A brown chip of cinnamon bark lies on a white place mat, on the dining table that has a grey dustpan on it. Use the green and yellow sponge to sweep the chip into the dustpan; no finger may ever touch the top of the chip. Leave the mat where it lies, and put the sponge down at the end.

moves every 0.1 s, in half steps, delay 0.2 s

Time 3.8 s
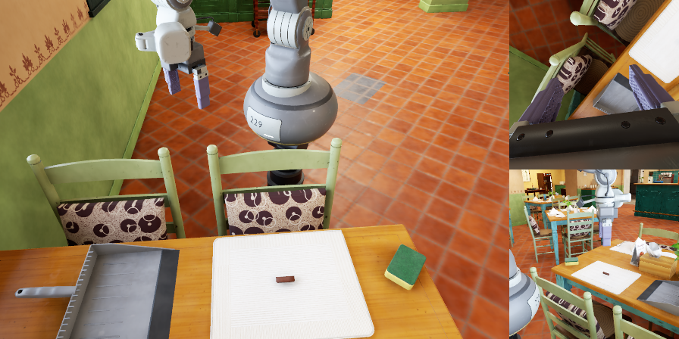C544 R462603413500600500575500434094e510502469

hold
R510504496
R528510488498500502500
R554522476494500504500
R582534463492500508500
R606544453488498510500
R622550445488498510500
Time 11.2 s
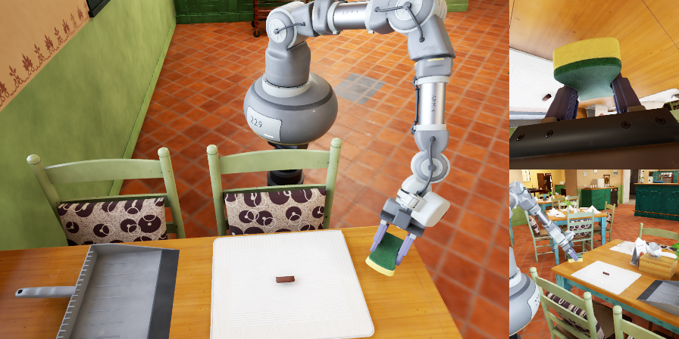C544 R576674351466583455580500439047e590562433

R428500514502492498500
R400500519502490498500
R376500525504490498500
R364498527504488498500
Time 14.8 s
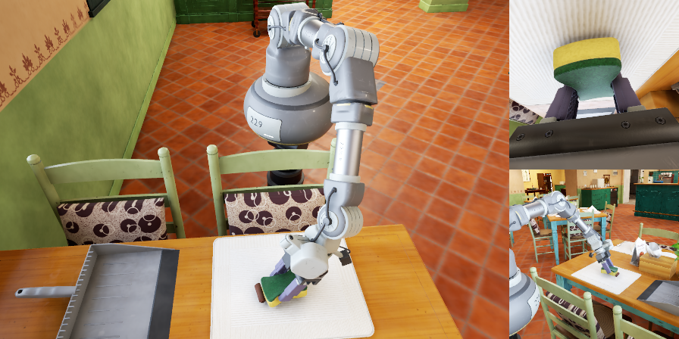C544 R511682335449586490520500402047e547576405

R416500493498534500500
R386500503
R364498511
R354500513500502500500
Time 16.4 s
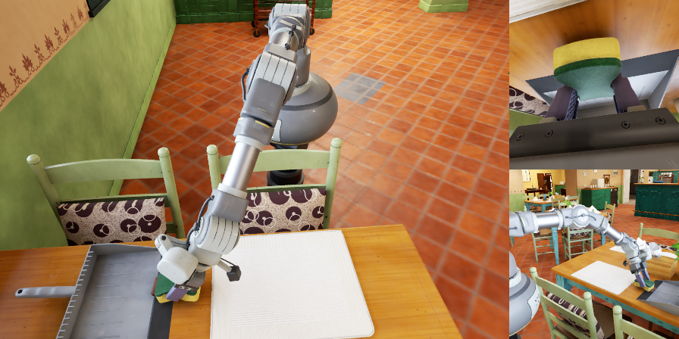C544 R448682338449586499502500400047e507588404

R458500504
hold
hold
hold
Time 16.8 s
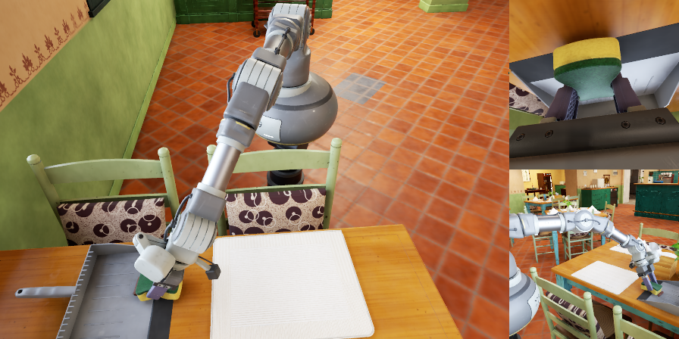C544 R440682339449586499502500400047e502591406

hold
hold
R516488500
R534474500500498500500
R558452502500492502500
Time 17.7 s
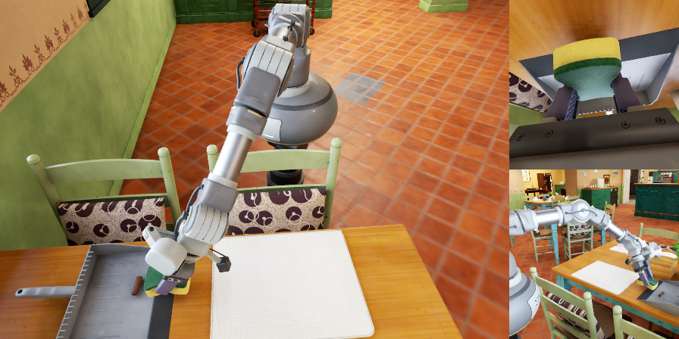C544 R450674338448585494509499400047e511576405

R652492505502456502500
R654496505500456502500
R654498505500456502500
R654498503500456502500
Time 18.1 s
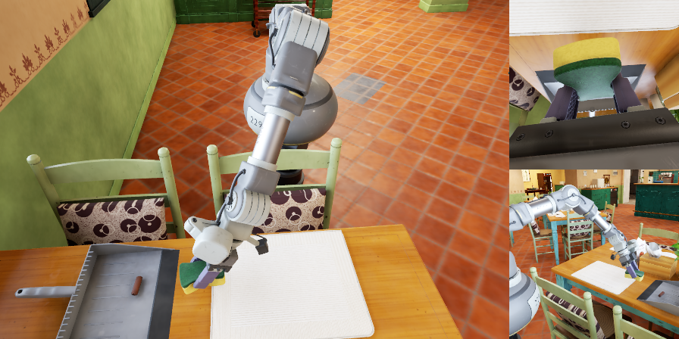C544 R473672339449584483532500405047e528565405

R654500505500454502500
R654498505500454502500
R656500505500454502500
R656500505500454500500
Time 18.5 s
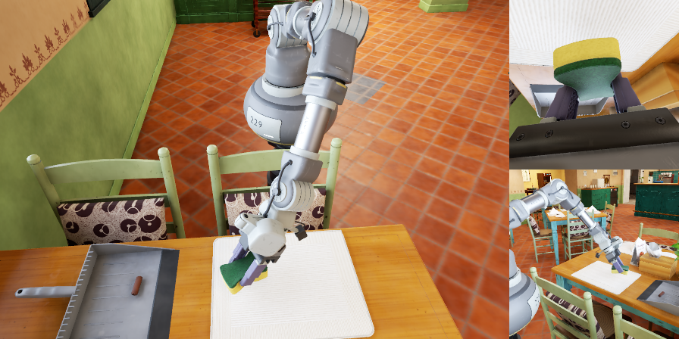C544 R496672340454584470554500416047e546560409

R656500505500454500500
R656500505498456500500
R658500505498456502500
R658498505498456502500
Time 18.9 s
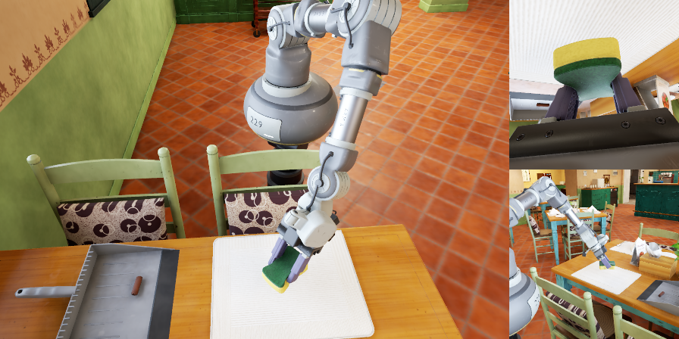C544 R520672340462583460573500431047e561558415

R658500507498454502500
R656500507498454500500
R656500507498454500500
R658500507498454500500
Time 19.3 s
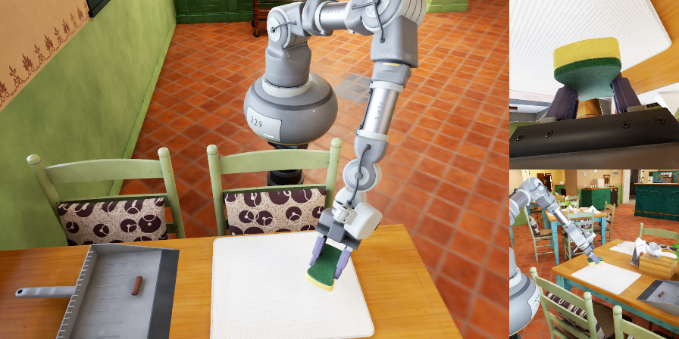C544 R545672341472582451587500451047e575558422

R656502507498454500500
R646514505498458500500
R628530505498464500500
R598548503498472500500
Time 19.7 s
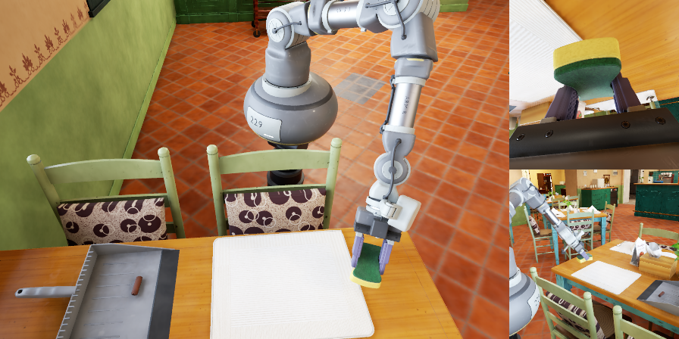C544 R571673342486582444597500476047e584559428

R568562504498480500500
R542562504
R526554502500492498500
R516536502
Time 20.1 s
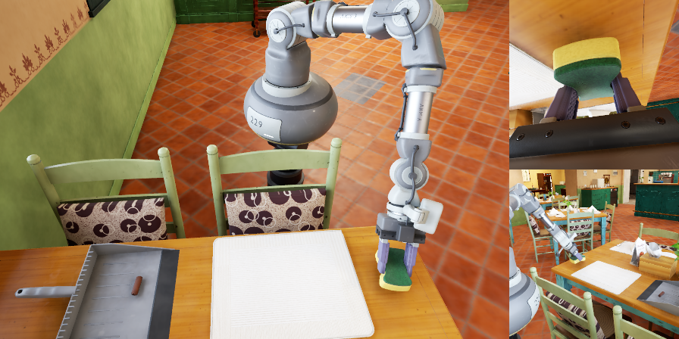C544 R582682342491581442599501486047e589568430

hold
hold
hold
hold
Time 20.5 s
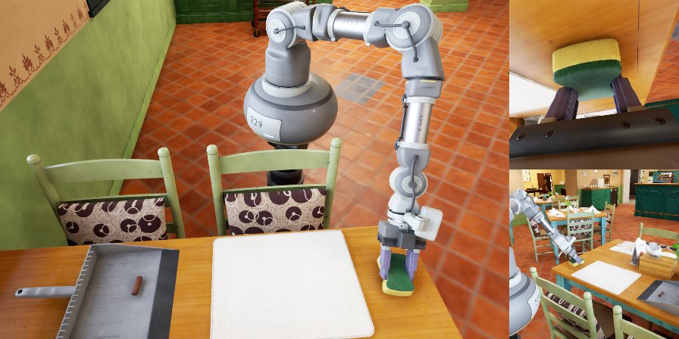C544 R584685343493581442599500487047e590572430

hold
R500500500500500500533
hold
hold
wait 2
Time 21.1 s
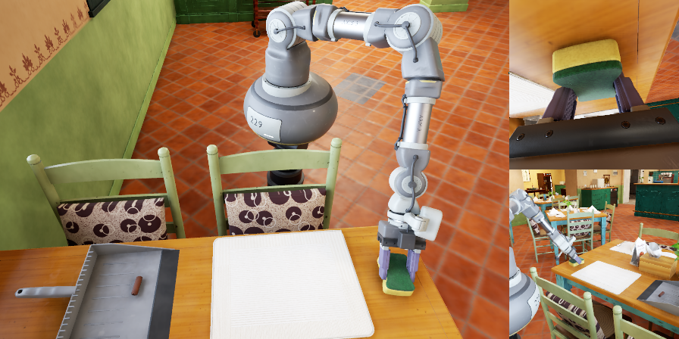C544 R584685343493581442599500487080e590572430

hold
R500496502500500500514
R500480506
R500460512
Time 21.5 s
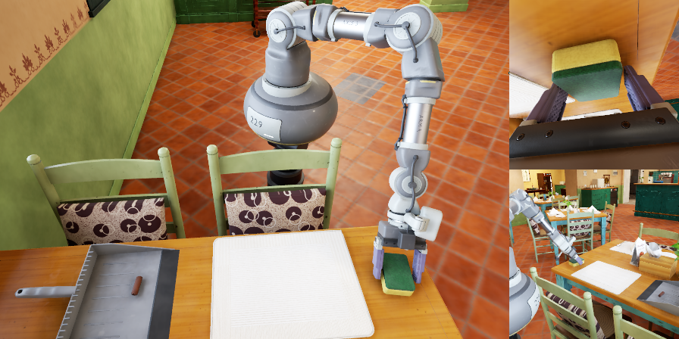C544 R584685343493581442599500487094e590572430

R502428522
R504404534
R506390546
R506390552
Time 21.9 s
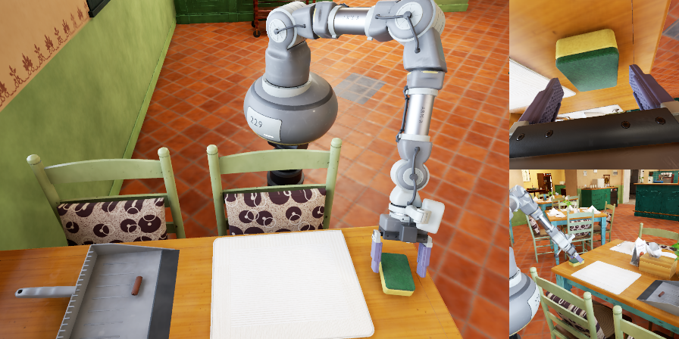C544 R584677345493581442599500488094e591564433

R504408546
R502430536
R502458522
hold
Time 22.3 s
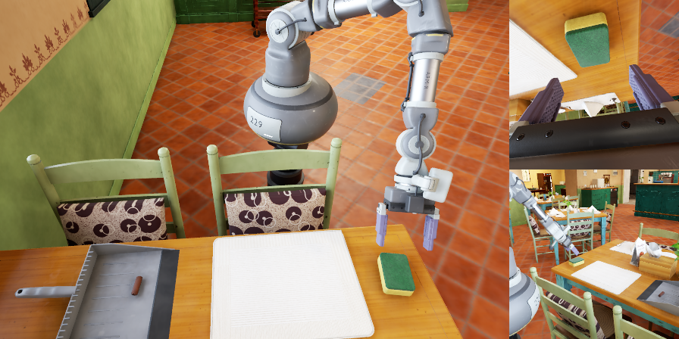C544 R585662352493581442599500488094e590549441

hold
hold
hold
hold
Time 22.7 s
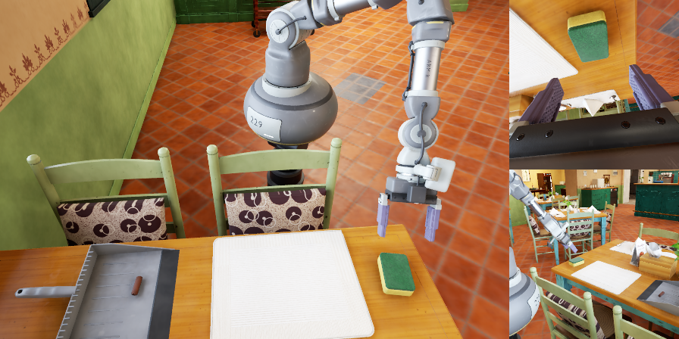C544 R585659354493581442599500487094e590546442

hold
hold
hold
hold
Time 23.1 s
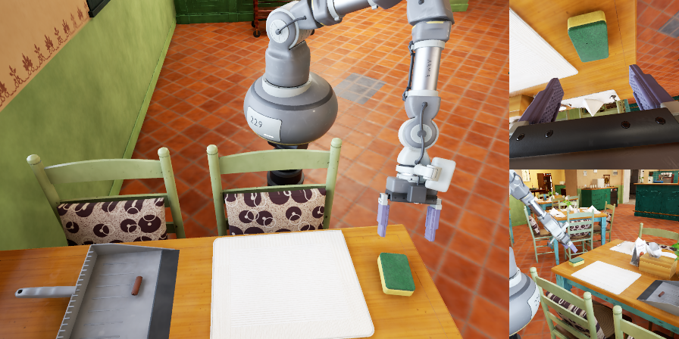C544 R585659354493581442599500487094e590546442

hold
hold
hold
hold
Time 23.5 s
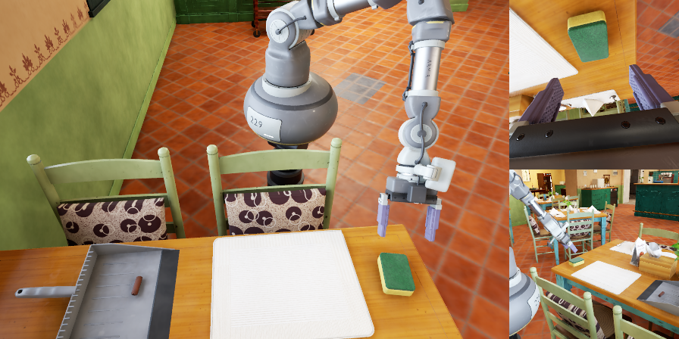C544 R585659354493581442599500487094e590546442

done
